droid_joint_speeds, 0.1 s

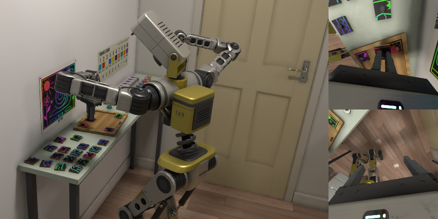R joints -4 107 34 131 -57 100 -131, 269 -300 256, 0 0 -100, 0 -100 0, 110. L joints 101 38 -108 104 -84 77 -27, 433 146 79, 0 0 -100, 100 -2 0, 11. Torso joints 355. Base. Camera -942 1292 904, 57 -72 -39, -76 -65 9

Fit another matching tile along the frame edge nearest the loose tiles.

[0.00, 0.00, 0.00, 0.00, 0.00, 0.00, 0.00, 0.00, -0.15, -0.17, -0.07, -0.14, -0.12, -0.11, 0.34, 1.00, 0.000, 0.000, 0.000, 0.00]
